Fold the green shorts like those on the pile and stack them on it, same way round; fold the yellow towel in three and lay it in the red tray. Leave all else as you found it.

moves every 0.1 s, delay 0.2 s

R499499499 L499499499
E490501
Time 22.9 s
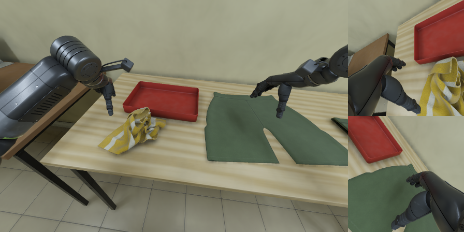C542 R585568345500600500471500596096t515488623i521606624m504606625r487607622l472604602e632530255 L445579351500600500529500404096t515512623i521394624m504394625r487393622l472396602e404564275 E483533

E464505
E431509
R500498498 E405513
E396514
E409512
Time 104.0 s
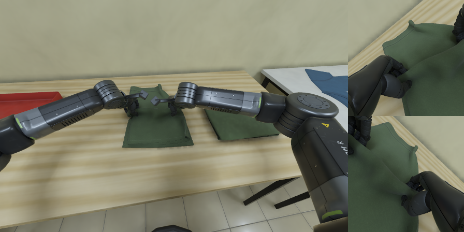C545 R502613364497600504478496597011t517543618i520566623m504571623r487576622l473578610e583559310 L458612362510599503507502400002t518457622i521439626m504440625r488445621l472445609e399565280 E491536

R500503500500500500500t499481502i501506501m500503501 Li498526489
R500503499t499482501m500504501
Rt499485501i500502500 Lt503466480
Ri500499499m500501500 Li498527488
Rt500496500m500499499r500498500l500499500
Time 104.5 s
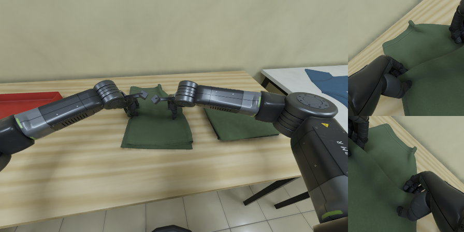C545 R501612366496600504478495597046t515517624i521578626m504577626r487577622l472579609e583559311 L458612362510599503507502400002t518457622i522439626m504440625r488445621l472445609e399565280 E491536

Rt501512499i499494499m500497499r500495500l500495500 Lt503466479
Rt502528494i499488498m500493498 Lm501513494
Rt504542488i499481496m500490497 L499503499
R500504500t504536488i500483496m500490498r500497500l500497500
Rt502515495i500491498m500492499r500495500l500494500
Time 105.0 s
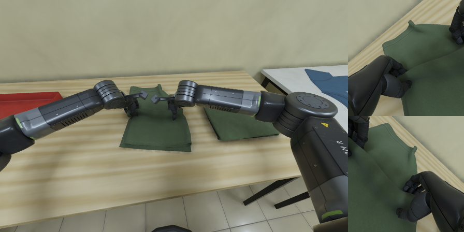C545 R501612365496600504477496597039t515520624i521573625m504575625r487573622l472575609e583559311 L458612362510599503507502400002t517457622i520439626m504440625r488445621l472445609e399565280 E491536

Rt500499502i500496500m500495501r500493500l500493500
Rt499494504i500498501m500497501r500494500l501493500
Rt499492504i500499501r500494500l501495500
Rt499494503m500497501r500495500l500496500
Rt499494502l500497500
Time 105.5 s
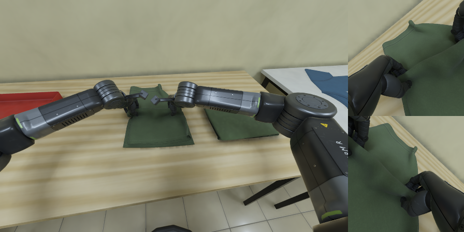C545 R501613366496600505477495597010t517540620i521564624m504567624r487566622l472567610e583559310 L458612362510599503507502400002t517457622i520439626m505440625r488445621l472445609e399565280 E491536

Ri500501501
Rt499495502r500497499l500498500
hold
Rt499495501
Rt499496501m500498500l500499500
Rr500498500l500499500
Rt499496501
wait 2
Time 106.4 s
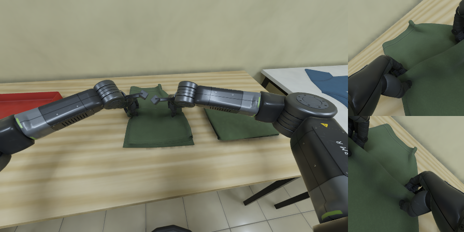C545 R501612366496600505477494597015t516534623i521564625m504565625r487560622l472561609e583559311 L458612362510599503507502400002t517457622i520439626m505440625r488445621l472445609e399565280 E491536

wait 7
R501503499500500499500t499496501r501500500
R501502500t499495501i500501500m500499500r501502500l500503500
R500502500t499490501i500506500m500505500r500510500l500509500
R500502501500500500500t499493501i500504500m500503500r500508500
R500502501t499490501i500506500m500505500r500508500l500508500
R500502501501500500500t500493501i500501500m500502500r500502500l500502500
R500502501m500501500
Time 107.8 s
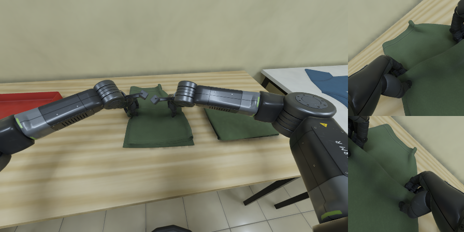C545 R501612366496600505477494597022t515530623i521568625m504567625r487567622l472569610e582559311 L458612362510599503507502400002t517457622i520439626m505440625r488445621l472445609e399565280 E491536

R500503501501500500500t500498501m500498500r500497500l500497500
R500503501t500497501i500501500m500501500r500496500l501496500
R500503501501500500500t501514497i500494499m500497499r500496500
R500503502t503530489i500485496m500493498
R500503502501500500500t505540481i499479493m500489496
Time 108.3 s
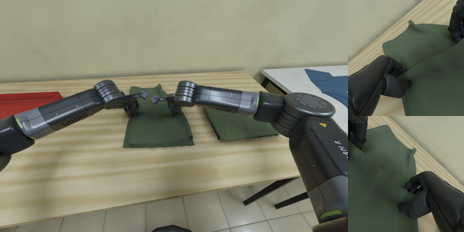C545 R501612368496600507477493597027t515527624i521569625m504568625r488566622l472568610e582559311 L458612363510599503507502400002t517457622i520439626m505440625r488445621l472445609e399565280 E491536

R500501502t504532483i499482493m500489496r500497500l500497500
R500501502t503526486
R500502502i500481493m501490497r500497500l500497500
R501502502t503525486i500480493m501490497r500497500l500497500
R501502502t503526486i500479493m501490497r500497500
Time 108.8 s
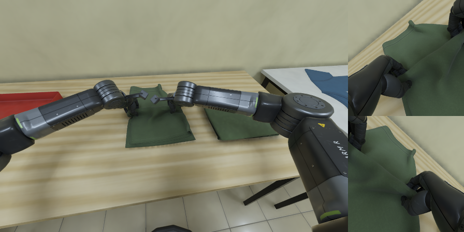C545 R500613369496600508477491597004t517544619i520563624m503563624r487563622l473564610e582560311 L458612362510599503507502400002t517457622i520439626m505440625r488445621l472445609e399565280 E491536

R501502502t503526485i500478492m501489496r500497500l500498500
R500502502t503527485r500497499l500498500
R500502502t503527484i500477491m501488495r500497499l500498500
hold
Rm500489496
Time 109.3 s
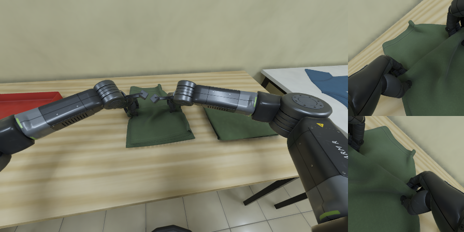C545 R500612370496600508477491597003t518545620i521564625m505562624r487560622l473561610e581560311 L458612363510599503507502400002t517457622i520439626m505440625r488445621l472445609e399565280 E491536

Rt502528484
Ri497476491
Rm500488495r500498500l500499500
Rr500497500
Rt503528483i502475490l500498500
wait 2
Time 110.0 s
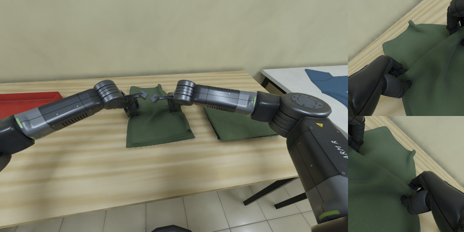C545 R500612370496600508477491597002t518545620i515564625m503560625r487558622l472559610e581560311 L458612363510599503507502400002t517457622i520439626m505440625r488445621l472445609e399565280 E491536

hold
R502501500 L499501499
R502498500t503529483 L499499499
R502494500 L499494499
R502489499499501501500m501488495 L499490499
R501484499 L499485499501500501500
R501481499499500501500r500498500 L500482498
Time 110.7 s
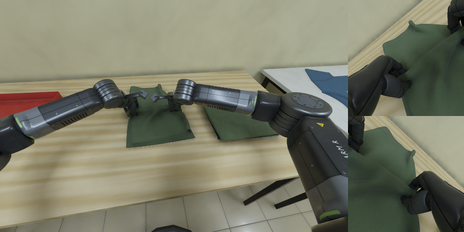C545 R500612370496600507477492597002t518545620i515564625m503560625r487557622l472558610e581559311 L458611362510599502507502400002t517457622i520439626m505440625r488445621l472445609e399565280 E491536

R501481499499499501500i505474490e501489500 L500481498
R501481500 L500481499
R501481500500500501500 L499481500501499500500
R501481499499500502500l500499500 L500482499e500490501
R501482499 L500482499e500489501
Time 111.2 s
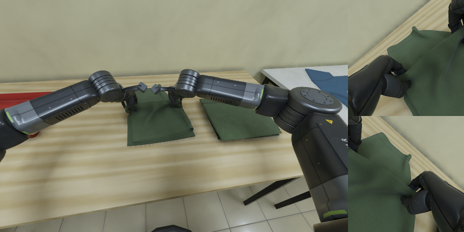C545 R501603370494600506476493597001t518545620i516564625m503560625r487556622l472558610e582554310 L458602362509600504507503400002t517457622i520439626m505440625r488445620l472445609e398560280 E491536

R501482499499500501500t503529482 L500481499501500500500
R501481499 L499481499
R501481499499500501500 L499482499
R501483499 L500483499
R501486500499500501500 L500485499501500500500
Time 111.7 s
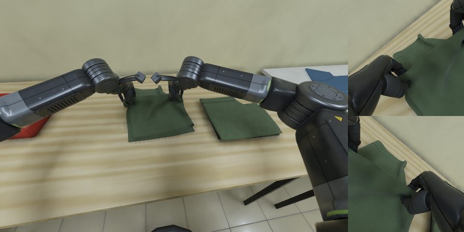C545 R501595370492600504476494597001t518545620i516564625m503559625r487556622l472557610e583551310 L458594362509599505508504400002t517457622i520439626m505440625r488446620l472445609e398556280 E491536

R501489500 L500489499
R500492499 L499493499
R500496499
L500498499
hold
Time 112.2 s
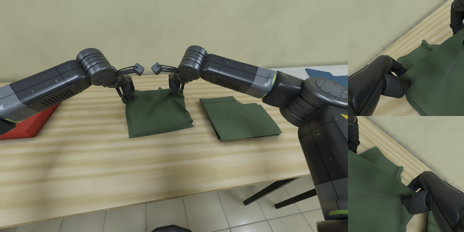C545 R501589370491600503476495597001t518545620i516564625m503559625r487556622l472557610e583549310 L458588362509599506508505400002t517457622i520439626m505440625r488446620l472445609e398554280 E491536

hold
R501496499 L500496499
R501493499 L500493499
R501486499501500500500 L500487499501500500500
R500482499502500501500e500490499 L500482499502500500500
R500477499502500501500 L500477499502500501500
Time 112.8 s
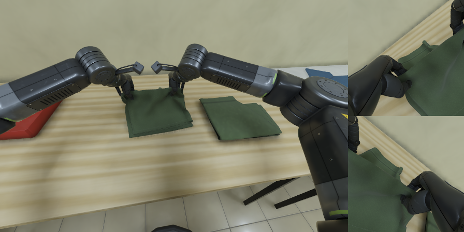C545 R501587370491600503476495597001t518545620i516564625m503559625r487556622l472557610e583548310 L458587362509599506508505400002t517457622i520439626m505440625r488446620l472445609e398553280 E491536

R501475499502501501500m501488495 L500475500502500501500
R501474500502501500500 L500474500502499500500
R500474501503500500500 L499474501503499500500e502486500
R500474501t503530482 L499474501
R501475501502500501500 L499475501503500500500
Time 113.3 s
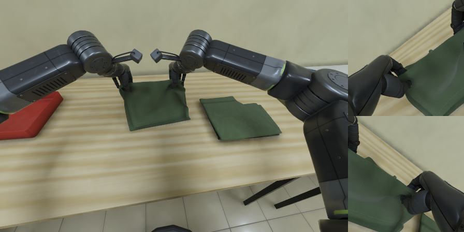C545 R501576370490599507477491597001t518545620i516564625m503559625r487556622l472557610e583542309 L458576363509599510508509401002t517456622i520439626m505440625r488446620l472445609e399547280 E491536

R501476502502501501500r500499499 L500476502
R501477503503501501500i504473489l500499500 L499477503502500500500
R500477504 L499477504502500501500
R500477506502500500500 L498477506503500501500
R499477508502500500500t501530482i501472489r501499500 L498477508
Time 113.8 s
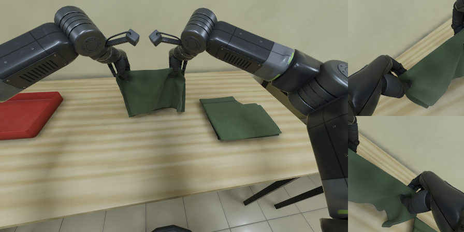C545 R501566372489599510477487596001t519546620i517564626m503559625r487555622l472557610e582539309 L457566364509599513508512401002t517456622i520438626m505440625r488446620l472445609e400543280 E491536

R498478509m502488495 L498479510502499500500
R498478512502501501500e490490500 L498479513502499500500
R499479514503501501500t501530481m501488494r500499500e490491500 L498479514503500500500
R498479515i502471488l500499500e486491501 L498479515
R498480515502500500500t501531481r500499500 L497479516503500500500
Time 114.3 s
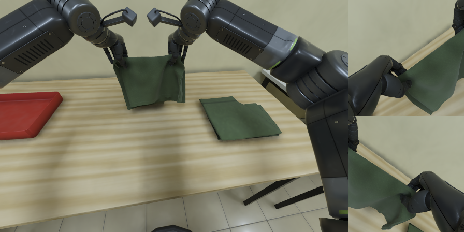C545 R500554377488598514477484596000t520546621i517564626m505558625r488554622l472556610e577533309 L456554370508598517509516402002t517456622i520438626m505440625r488446620l472445609e405538283 E491536

R498483515502500500500r500499500 L498483516
R498484514m501488494 L498485514502499500500
R498488510502500501500 L499488510
R499492505 L499492506
R500496501m502488494r500499500 L500496502501500501500
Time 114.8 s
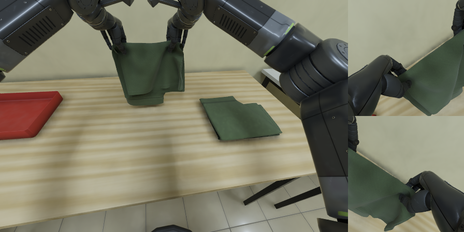C545 R499546385488598516477481596000t523546621i522564626m503558625r488554622l472555610e570530309 L455546378508598520509519402002t517456622i520438626m505440625r488446620l472445609e412534285 E491536

hold
L500498499501500500500
hold
hold
L501499498
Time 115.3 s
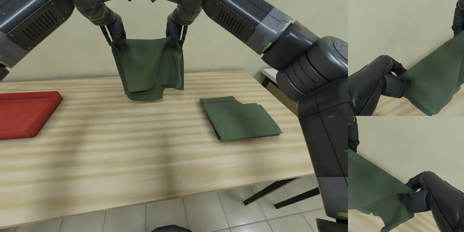C545 R499545386487598517477480595000t523546621i523564626m504557625r488553622l472555610e570530309 L455544380508598521509520402002t517456622i520438626m505440625r488446620l472445609e412534285 E491536

hold
B500494500
B500485500
B500475500
B500466500
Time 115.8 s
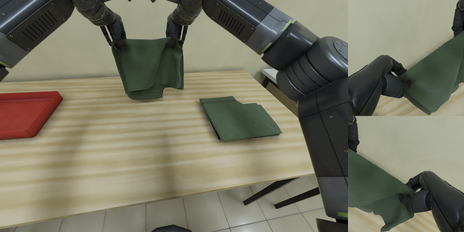C545 R499545387487598517477480595000t523546621i523564626m504557625r488553622l472555610e571530309 L455545380508597521509520402002t517456622i520438626m505440625r488446620l472445609e413534285 E491536

B500457500
B500450500
B500444500
B500440500
B500436500
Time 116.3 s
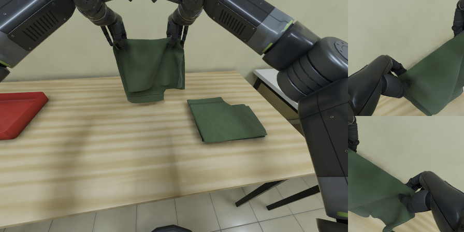C545 R499545387487598517477480595000t523546621i523564626m504557625r488553622l472555610e574530310 L455545380508597521509520402002t517456622i520438626m505440625r488446620l472445609e416534286 E491536

B500435500
B500435500
B500435500
B500438500
B499443500
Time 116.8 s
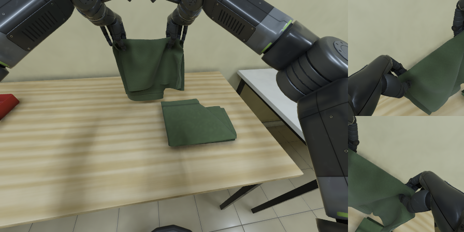C545 R499545387487598517477480595000t523546621i523564626m504557625r488553622l472555610e570530309 L455545380508597521509520402002t517456622i520438626m505440625r488446620l472445609e412534285 E491536

B499448500
B500456500
B500465500
L496499499 B500473500
B500483501
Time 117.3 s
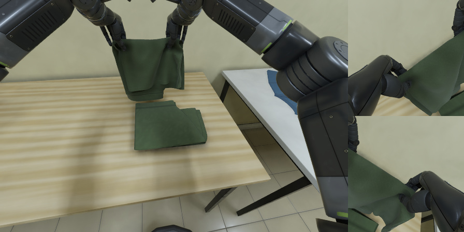C545 R498545386487598517477480595000t523546621i523564626m504557625r488553622l472555610e569530309 L455544380508598521509520402002t517456622i520438626m505440625r488446620l472445609e411534285 E491536

B500492500
hold
hold
hold
hold
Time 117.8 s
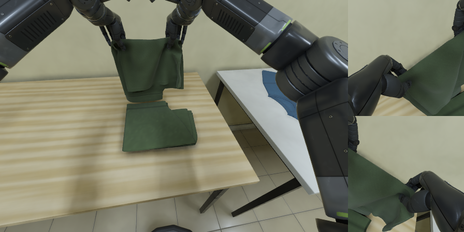C545 R498545386487598517477480595000t523546621i523564626m504557625r488553622l472555610e569530309 L454545380508598521509520402002t517456622i520438626m505440625r488446620l472445609e411534285 E491536

hold
hold
hold
hold
hold
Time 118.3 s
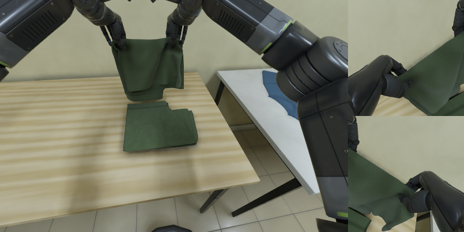C545 R499545387487598517477480595000t523546621i523564626m504557625r488553622l472555610e570530309 L455545380508597521509520402002t517456622i520438626m505440625r488446620l472445609e412534285 E491536

hold
hold
hold
hold
hold
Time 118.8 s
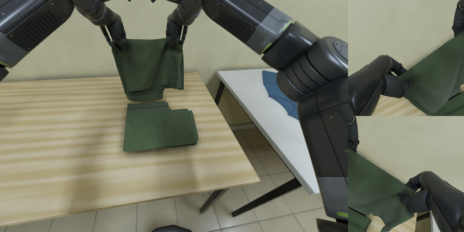C545 R499545387487598517477480595000t523546621i523564626m504557625r488553622l472555610e570530309 L455545380508597521509520402002t517456622i520438626m505440625r488446620l472445609e412534285 E491536

hold
hold
hold
hold
hold
hold
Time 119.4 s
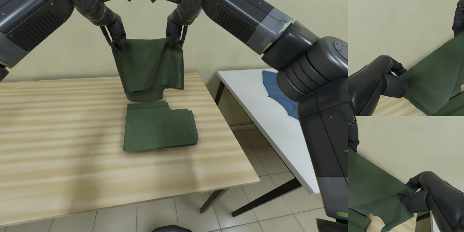C545 R499545387487598517477480595000t523546621i523564626m504557625r488553622l472555610e570530309 L455545380508597521509520402002t517456622i520438626m505440625r488446620l472445609e412534285 E491536

hold
R500499502 L500499502
R500499506 L499500506
R499501512 L499501512
R499502517 L498502516
R498504519 L497504519
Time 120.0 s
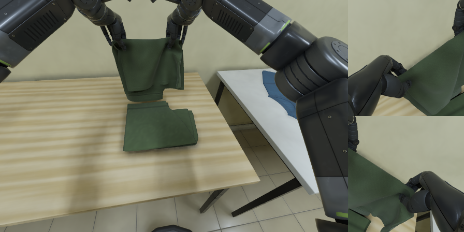C545 R499545388487598517477480595000t523546621i523564626m504557625r488553622l472555610e569530310 L455545381508597521509520402002t517456622i520438626m505440625r488446620l472445609e413534286 E491536

R499505519501501500500 L497506518
R499506513 L498507513
R500508507 L499507506501500500500
R501510500502500500500 L500510499502500500500
R501513494503500500500 L501513494504500500500
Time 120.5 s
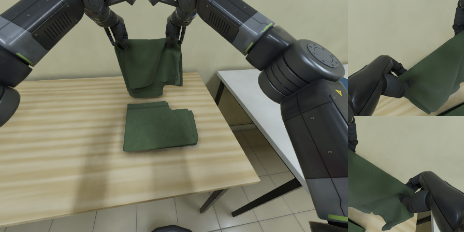C545 R498548397487598517478480595000t523546621i523564626m504558625r488553622l472555610e561532310 L454548390508598520509520402002t517456622i520438626m505440625r488446620l472445609e421535289 E491536

R502515490504501501500 L501517491504499500500
R502518488504501501500 L501518488504499500500m500513494
R502519486504500501500e520510500 L502519486503500500500
R502520484503500501500e520509498 L502519484503500500500e480512492
R503519484503500501500 L502518483503500500500
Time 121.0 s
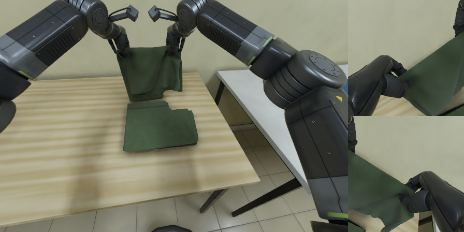C545 R498555395487597522479475595000t523546621i523565627m504558625r488553622l472555610e568537311 L454556388508596525509525404002t517456622i520438626m505440625r488446620l472445609e413541288 E491536

R503517484503501501500 L502517484504500500500
R503515484504501501500 L503516485504500500500
R502514484504500501500 L503514484504499500500
R503514484503500501500 L503513483503499500500
R503512483503500501500 L503512483504500501500
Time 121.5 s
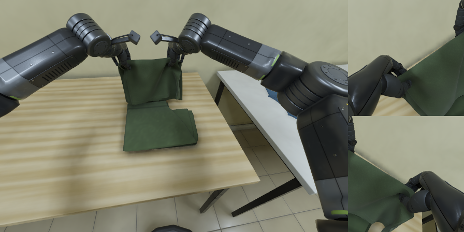C545 R499565388485595529480469593000t523546621i523565627m504558625r488553622l472555610e579541310 L455565381508594532509531405002t517456622i520438626m504440625r488446620l472445609e404547283 E491536

R503512482503500501500 L502513482504500501500
R503512481504500501500 L503512481504500500500
R504512481504501501500 L503512481503499500500e489507492
R504512480504501501500e512506496 L503511481503499500500
R504510481504500501500 L504511481504500500500
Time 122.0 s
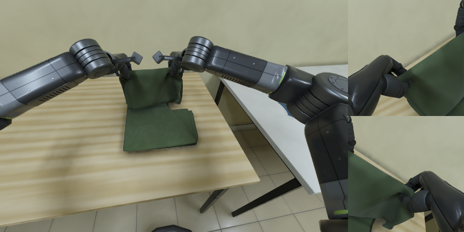C545 R501572380484592534480463591000t523546621i523565627m504558625r488553622l472555610e586546309 L457572373507592538510538408002t517456622i520438626m504440625r488446620l472445609e398553279 E491536

R503511480503500500500 L503511480504500500500
R503511480503500501500 L503511480504500500500
R503511480504500501500 L503511480504499500500
R504511480504500501500 L504512480504499501500
R504511481504501501500 L504510481504500501500
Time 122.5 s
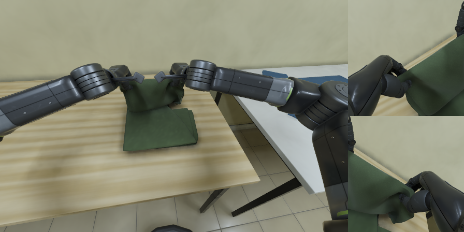C545 R503578370482589541482456588000t523546621i523565627m504558625r488553622l472555610e593551306 L458578363506589545511545411002t517456621i520438626m504440625r488446620l472445609e392558275 E491536

R504511481504501501500 L503510480504500500500
R503511480504501501500 L503511480504500500500e496508494
R503510480505500501500 L503511480504499500500e496508494
R503510480505500501500 L504510481505499500500e497509495
R504511481505500501500 L504511481505499500500
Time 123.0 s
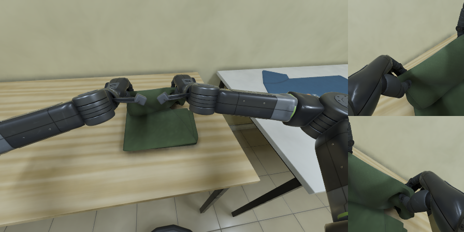C545 R504584362481586547483450585000t523546621i523565627m504558625r488553622l472555610e596556305 L460584355506586551511550414002t517456621i520438626m504440625r488446620l472445609e390562272 E491536

R503511481504501501500 L503511481505500501500
R503509482504501501500e503507498 L502509482504500501500
R502507484504500501500 L502507484504500500500
R502505488503500500500 L502505488503499500500
R502503492 L502503492
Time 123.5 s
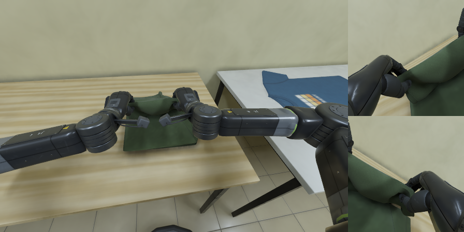C545 R506589352479581555485442580000t524547621i523565627m504558625r488553622l472555610e600561303 L462590345504581559511558419002t517456621i520438626m504440625r488446620l472445609e388569269 E491536

hold
hold
hold
R500499497501500500500 L500499497
R501500495 L501500495501500500500
R501502491502500501500 L501502492502500500500
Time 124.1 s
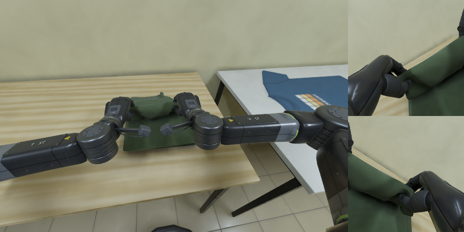C545 R507591350480580556485441579000t524547621i523565627m504558625r488553622l472555610e600562302 L462591343504580560512559420002t517456621i520438626m504440625r488446620l472445609e388570269 E491536

R502504488503501501500 L502504488503500500500
R503506485504501501500 L502505485504499500500
R503506483504500501500 L502506483505499501500e500507497
R503506483504500501500 L503506482505500501500
R503506482505501501500 L503506482505500500500
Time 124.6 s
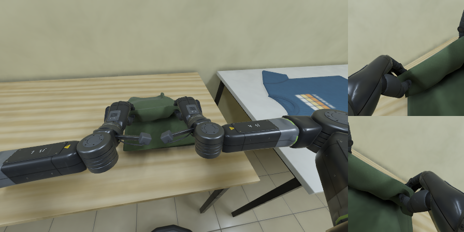C545 R507593346479578559486437577000t524547621i523565627m504558625r488553622l472555610e600565302 L463593339504578563512562423002t517456621i520438626m504440625r488446620l472445609e388573268 E491536

R503507482505501501500 L503507482504499500500
R502507482505500501500e499509499 L502507482504499500500
R503507483504500501500 L503507482504499500500
R503507483504501501500 L503507483504499500500
R503507482504501501500 L503508483504500501500e502509498
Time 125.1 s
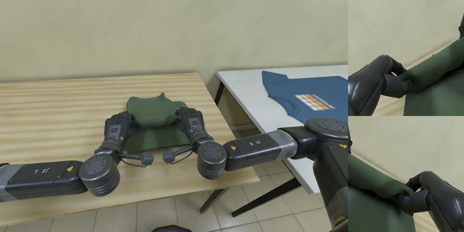C545 R509596338478572565488431572000t524547621i523565627m504558625r488553622l472555610e601571300 L464596331503572569512568428002t517456621i520438626m504440626r488446620l472445609e388578266 E491536

R503507483504501501500 L503507483504500501500e502508498
R503507484503500501500 L503507484504500500500
R502506487503500501500 L503506486503499500500
R502504490 L501504490502499500500
R501502493 L501502494
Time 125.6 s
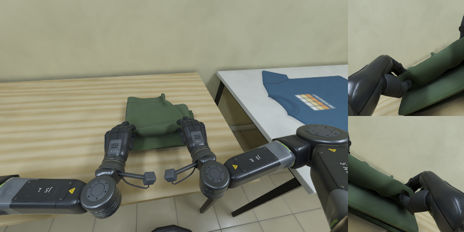C545 R510600330477567570490427567000t524547621i523565627m504558625r488553622l472555610e600576299 L466600323502567574512573433002t517455621i520438626m504440626r488446620l472445609e389583265 E491536

L500500497501500500500
R500500498501500500500
R500499499
hold
hold
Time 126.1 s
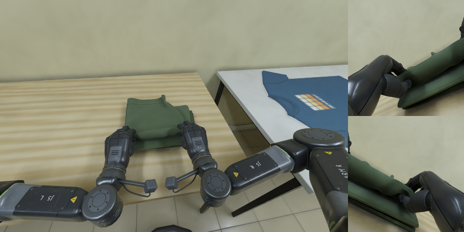C545 R511602328477566572490425565000t524547621i523565627m504558625r488553622l472555610e600579298 L466602321502566575512575435002t517455621i520438626m504440626r488446620l472445609e390586264 E491536

R500499498 L500500498
R500500497 L500500497
R501502496 L500502496
R501503496 L501503495
R501503496 L501503496
Rt497528483i497472488m500488494 L501501497t503470482i500527488m501513494
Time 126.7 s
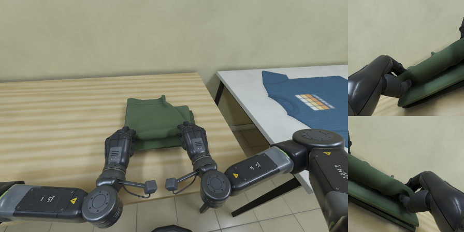C545 R511602327476566572490425565000t524547621i523565627m504558625r488553622l472555610e600579298 L466602320502566575512575435002t517455621i520438626m504440626r488446620l472445609e390586264 E491536

Rt496521489i497476491m500490495 Lt502476488i500523491m500510495r500502500
R500498499t496517492i498478493m500491496 L500498499t501480491i500520493m500509496r500501500
R500498500t496511495i500482494m501494497r500501499l500501500 L499498501t500487494i500516494m500507497r500500499l500499500
R500497501t494498501i500490497m501499499r500504499l500505500 L499497501t499500500i501508498m501503499r500497500l500495500
R500497501t493488503i500497499m501503500r500508500 L499497501t498511502i501501498m500499499r500493501l500493500
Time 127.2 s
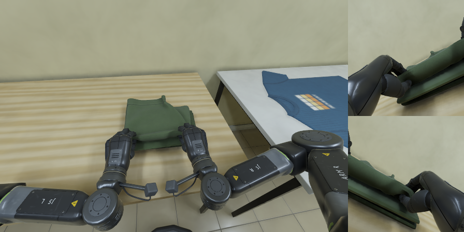C545 R511603326476566572490425565000t522546621i520565627m503558625r488554622l472555610e600580298 L467603319502566575512575435002t517456622i519438626m504440626r488445621l472445609e390587263 E491536

R500496501t493489503i501496499m501502500r500506500l500506500 L500496501t497510502i500501499m500500499r500495501l500493500
R500496501t494486501i501502499m500506499r500508500l500507500 L500497502t497513502i500496499m500495500r500493500l500492500
R500497501t496492501i501500500m500502500r500502500l500504500e499495502 L500497501t498508501i500497500m500497500r500497500l500496500
R500497501t497489500i500506500m500506500r500506500l500507500 L500497501t499509500i500494500m500494500r500494500l500494500
R500497501t500498500i500503500m500502500r500502500l500504500 L500496501t500503500i500498500m500498500r500498500l500498500
